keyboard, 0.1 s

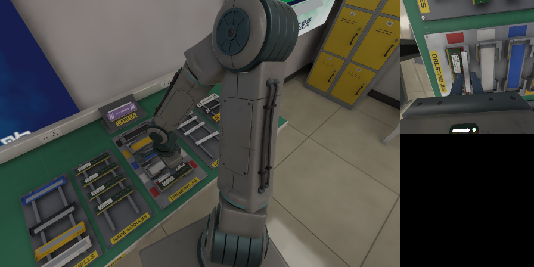R -109 634 377, 0 100 0, -63 0 77, 20. Base. Camera 674, 0 76 65, 100 0 0

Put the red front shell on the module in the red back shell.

> d9 r7 w9 e6
